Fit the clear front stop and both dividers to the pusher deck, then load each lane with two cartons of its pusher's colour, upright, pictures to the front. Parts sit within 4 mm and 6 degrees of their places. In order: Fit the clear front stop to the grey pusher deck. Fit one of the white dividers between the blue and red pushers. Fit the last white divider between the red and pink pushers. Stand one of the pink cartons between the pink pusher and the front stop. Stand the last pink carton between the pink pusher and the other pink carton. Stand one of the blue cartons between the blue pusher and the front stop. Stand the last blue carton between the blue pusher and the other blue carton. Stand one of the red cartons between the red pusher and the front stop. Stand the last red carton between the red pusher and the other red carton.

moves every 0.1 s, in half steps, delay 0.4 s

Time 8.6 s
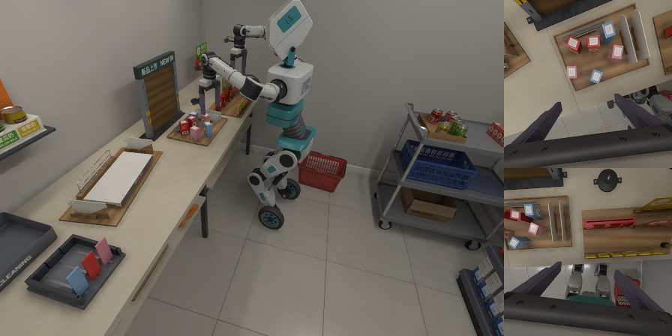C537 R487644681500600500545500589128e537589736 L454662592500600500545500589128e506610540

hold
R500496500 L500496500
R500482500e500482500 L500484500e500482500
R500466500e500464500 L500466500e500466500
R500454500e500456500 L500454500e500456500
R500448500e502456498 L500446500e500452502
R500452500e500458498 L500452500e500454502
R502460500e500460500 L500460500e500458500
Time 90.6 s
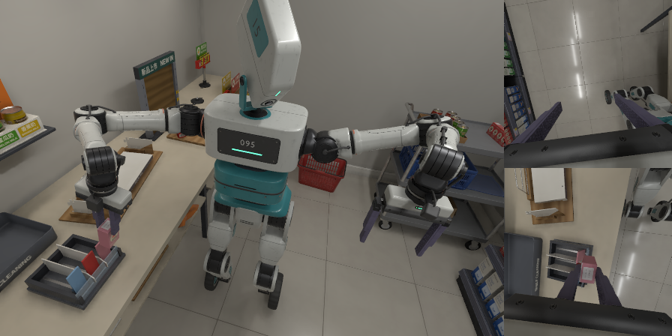C537 R404662380480598506595521475035e380607441 L599639359500600500403500525128e638587421

R500512500
R500526500
R496544501
R488558502
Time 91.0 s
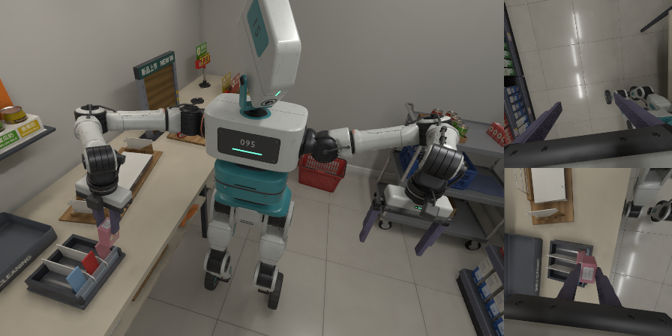C537 R404662381480598505595521475035e380607441 L599639359500600500403500526128e638587421

R483560505
R477550506
R471530507
R465512509
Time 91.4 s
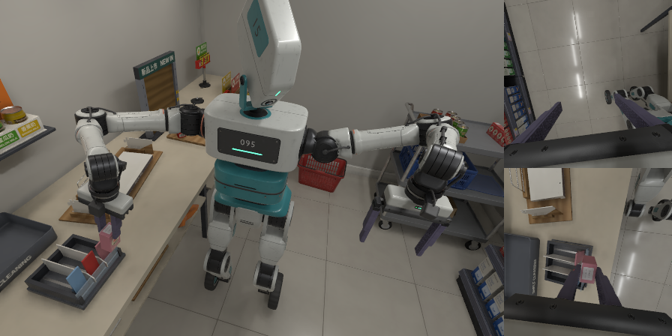C537 R404669381480598505594521475035e380609441 L599639359500600500403500526128e638587421

R463504509
R463506509
R473520507
R485532505
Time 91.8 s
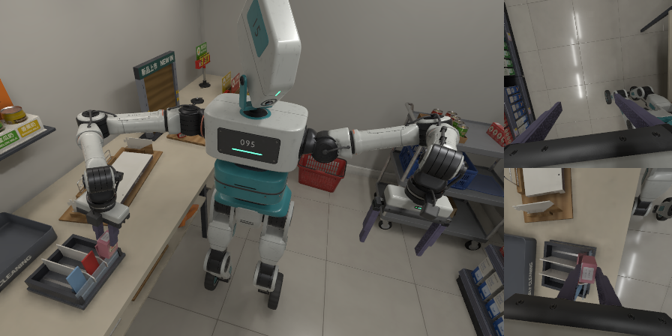C537 R398678382480598505595521475035e378613445 L599639359500600500403500526128e638587421

R492536503
R494534501500500498500
R496530501499500492500
R496526501497500486500
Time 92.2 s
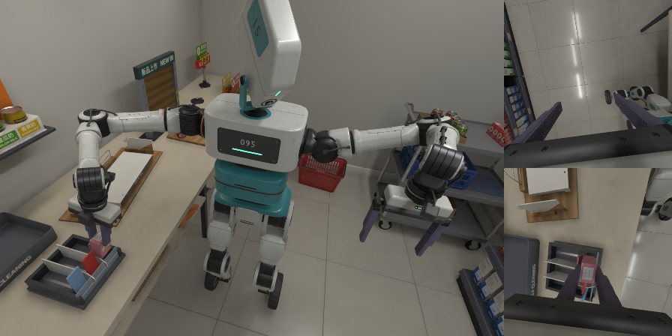C537 R392682384481598505595520475035e377614449 L599639359500600500403500526128e638587421

R496522501495500485500
R496520501495500483500
R498520502495500483500
R498516500495500485500
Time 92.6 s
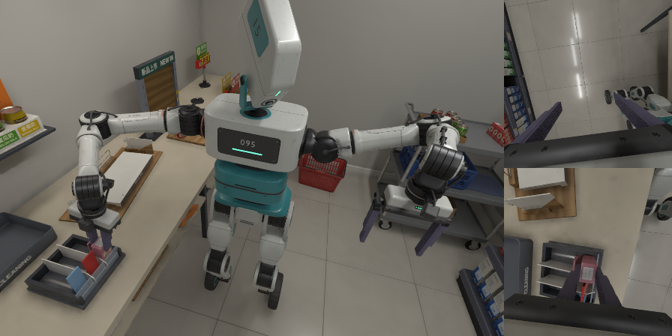C537 R391689384487599504596514474035e376617452 L599639359500600500403500526128e638587421

R498510500
hold
hold
R500500500500500500507
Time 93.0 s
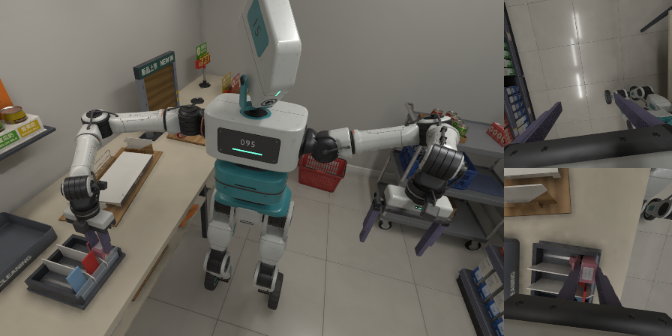C537 R390693384497600501597503474035e375618456 L599639359500600500403500526128e638587421

hold
hold
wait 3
R498498500
R498490500
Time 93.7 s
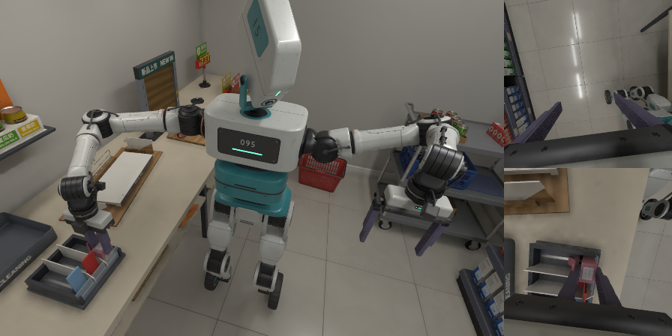C537 R390694384500600500597500474035e375619457 L599639359500600500403500526128e638587421

R498478500
R500466500
R506462497
R517468495
R526472495e501486486
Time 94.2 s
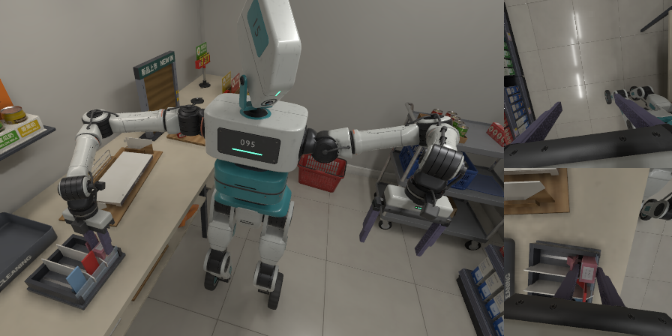C537 R390693384500600500597500474042e375618457 L599639359500600500403500526128e638587421

R513460504500494500500
R489450516500486500503
R469466532502474500500
R455488545502466500504
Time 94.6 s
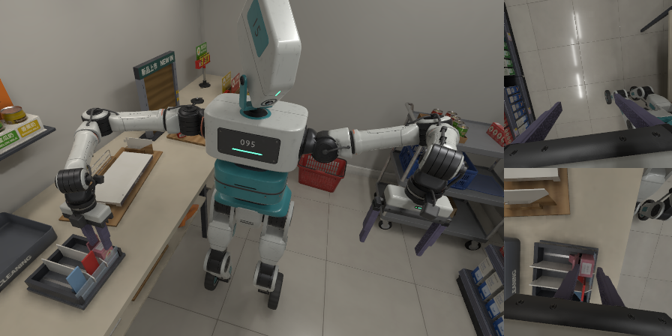C537 R393686383500600500597500474042e375616456 L599639359500600500403500526128e638587421

R450500550500464500500
R448502550500464500505
R448502550500462500500
R450502550500462500500
